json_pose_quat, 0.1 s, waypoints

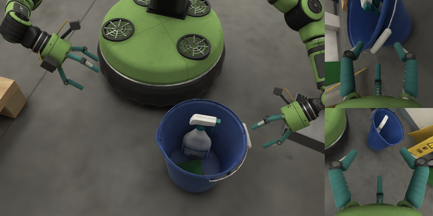R 470 -68 421, -8 80 -60, 33 59 74, 101. L 423 452 258, 40 -73 -56, -88 -13 -46, 78. Camera 946 279 1083, -53 -15 -84, -29 96 1
{"right": {"position": [0.470, -0.068, 0.421], "rotation": [0.109, -0.131, -0.884, -0.435], "gripper": 0.101}, "left": {"position": [0.423, 0.452, 0.258], "rotation": [0.110, 0.597, -0.650, 0.457], "gripper": 0.078}}

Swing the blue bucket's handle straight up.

{"right": {"position": [0.470, -0.067, 0.421], "rotation": [0.107, -0.133, -0.884, -0.435]}, "left": {"position": [0.436, 0.429, 0.242], "rotation": [0.114, 0.597, -0.650, 0.455]}}
